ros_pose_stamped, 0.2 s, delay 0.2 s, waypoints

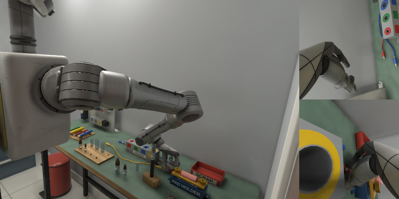R 578 -277 6, -35 -36 -86, 71 -70 0, 4, tips 17 36 123, 19 64 123, 7 49 66, -11 48 59. L 586 154 250, 51 54 -67, -72 69 0, 13, tips 16 -30 122, 18 -72 124, 7 -47 80, -11 -44 71. Base. Camera -172 -627 567, 80 56 -22, 58 -81 6
right_pose: {position: {x: 0.5782, y: -0.2769, z: 0.0061}, orientation: {x: 0.890, y: 0.374, z: -0.241, w: 0.101}}
right_gripper: {position: 0.0043}
right_thumb: {thumb_x: 0.0172, thumb_y: 0.0358, thumb_z: 0.1225}
right_index: {index_x: 0.0192, index_y: 0.0637, index_z: 0.1230}
right_middle: {middle_x: 0.0069, middle_y: 0.0489, middle_z: 0.0661}
right_ring: {ring_x: -0.0107, ring_y: 0.0476, ring_z: 0.0590}
left_pose: {position: {x: 0.5862, y: 0.1541, z: 0.2501}, orientation: {x: -0.358, y: 0.841, z: 0.159, w: 0.374}}
left_gripper: {position: 0.0133}
left_thumb: {thumb_x: 0.0163, thumb_y: -0.0298, thumb_z: 0.1223}
left_index: {index_x: 0.0180, index_y: -0.0719, index_z: 0.1237}
left_middle: {middle_x: 0.0068, middle_y: -0.0468, middle_z: 0.0802}
left_ring: {ring_x: -0.0108, ring_y: -0.0440, ring_z: 0.0713}
base: {forward: 0.0000, left: 0.0000, turn_left: 0.000}

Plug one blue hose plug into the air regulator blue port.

right_pose: {position: {x: 0.5779, y: -0.2775, z: 0.0045}, orientation: {x: 0.889, y: 0.375, z: -0.242, w: 0.104}}
right_gripper: {position: 0.0173}
right_thumb: {thumb_x: 0.0161, thumb_y: 0.0268, thumb_z: 0.1218}
right_index: {index_x: 0.0172, index_y: 0.0752, index_z: 0.1235}
right_middle: {middle_x: 0.0069, middle_y: 0.0469, middle_z: 0.0753}
right_ring: {ring_x: -0.0107, ring_y: 0.0444, ring_z: 0.0660}
left_pose: {position: {x: 0.5865, y: 0.1535, z: 0.2502}, orientation: {x: -0.358, y: 0.841, z: 0.160, w: 0.374}}
left_thumb: {thumb_x: 0.0158, thumb_y: -0.0292, thumb_z: 0.1223}
left_index: {index_x: 0.0178, index_y: -0.0715, index_z: 0.1238}
left_middle: {middle_x: 0.0070, middle_y: -0.0469, middle_z: 0.0806}
left_ring: {ring_x: -0.0108, ring_y: -0.0441, ring_z: 0.0714}
base: {forward: 0.0002, left: 0.0002, turn_left: 0.000}
